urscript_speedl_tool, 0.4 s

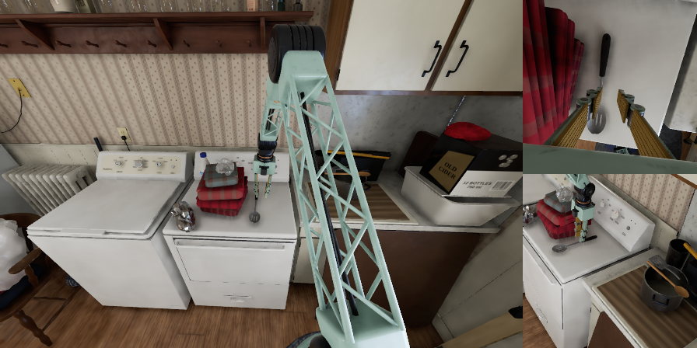R 1 669 840, -7 100 0, 100 7 -4, 40. Base. Camera 762, 0 53 85, 100 0 0

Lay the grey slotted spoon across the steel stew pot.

speedl(in_tool([-0.019, -0.061, 0.039, 0.00, 0.00, 0.00]), a=5)
rq_move(197)
set_base([0.000, 0.000, 0.000])
